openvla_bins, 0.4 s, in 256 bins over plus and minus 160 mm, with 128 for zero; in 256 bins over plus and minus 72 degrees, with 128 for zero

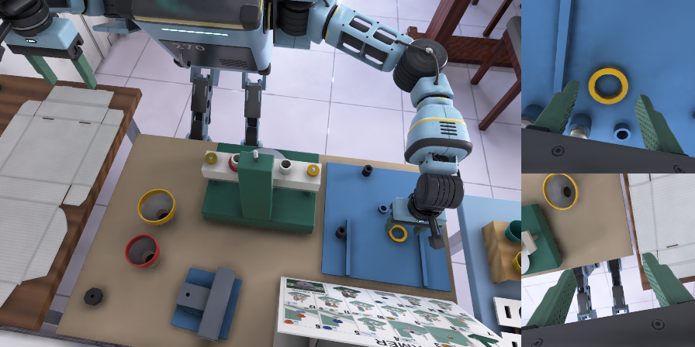R -369 -183 652, 2 51 86, -99 -12 9, 73. L 367 142 867, 1 51 86, -99 -12 8, 63. Base. Camera 871, -1 -51 -86

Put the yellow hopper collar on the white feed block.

128 128 128 128 128 128 169 128 136 142 128 128 128 145 128 128 128
